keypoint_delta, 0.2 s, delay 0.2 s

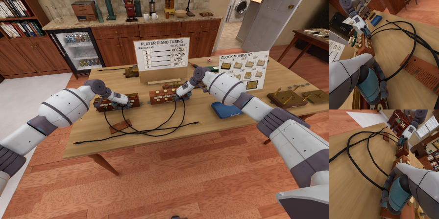R 135 662 650, 8 97 21, -99 11 -12, 0, tips 25 45 133, 27 70 136, 9 56 78. L -296 663 564, -16 98 16, -96 -11 -26, 0, tips 24 -44 134, 27 -69 136, 8 -56 79. Base. Head -8 50. Camera 1501, 0 77 64, 100 0 0

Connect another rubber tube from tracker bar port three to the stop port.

R515503482474489546464485545t502505498i501494496m500500500 L492504477512488556513484556t502495498i502507495m500500500 B500500500
